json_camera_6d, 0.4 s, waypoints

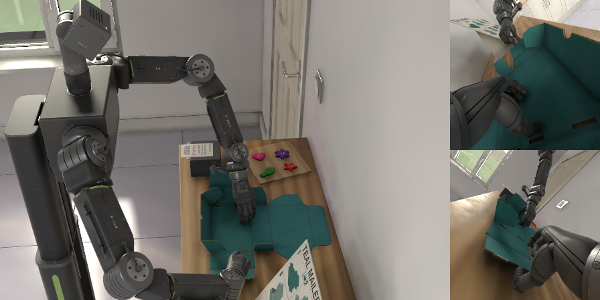R 32 359 1795, 10 48 87, 19 -87 46, 29, tips 13 11 90, 13 68 91, 5 37 62, -8 34 55, -18 33 50. L 49 208 2013, 2 80 60, -24 -58 78, 59, tips 13 -4 104, 18 -77 105, 4 -73 104, -10 -75 102, -23 -76 91. Base. Camera 1397, -2 -80 -60
{"right": {"position": [0.032, 0.359, 1.795], "rotation": [-0.977, -0.113, 0.180, 0.185, -0.868, 0.462], "gripper": 0.029, "thumb": [0.013, 0.011, 0.090], "index": [0.013, 0.068, 0.091], "middle": [0.005, 0.037, 0.062], "ring": [-0.008, 0.034, 0.055], "little": [-0.018, 0.033, 0.050]}, "left": {"position": [0.049, 0.208, 2.013], "rotation": [-0.972, 0.157, -0.177, -0.236, -0.584, 0.777], "gripper": 0.059, "thumb": [0.013, -0.004, 0.104], "index": [0.018, -0.077, 0.105], "middle": [0.004, -0.073, 0.104], "ring": [-0.010, -0.075, 0.102], "little": [-0.023, -0.076, 0.091]}, "base": [0.000, 0.000, 0.000]}

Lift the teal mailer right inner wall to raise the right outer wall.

{"right": {"position": [0.032, 0.316, 1.818], "rotation": [-0.977, -0.114, 0.180, 0.187, -0.866, 0.464], "gripper": 0.030, "thumb": [0.013, 0.010, 0.090], "index": [0.012, 0.068, 0.091], "middle": [0.005, 0.037, 0.063], "ring": [-0.008, 0.034, 0.055], "little": [-0.018, 0.033, 0.050]}, "left": {"position": [0.048, 0.217, 2.023], "rotation": [-0.972, 0.155, -0.179, -0.236, -0.585, 0.776], "gripper": 0.055, "thumb": [0.013, -0.007, 0.105], "index": [0.018, -0.073, 0.105], "middle": [0.004, -0.073, 0.105], "ring": [-0.010, -0.075, 0.102], "little": [-0.023, -0.076, 0.091]}, "base": [0.000, 0.000, 0.000]}
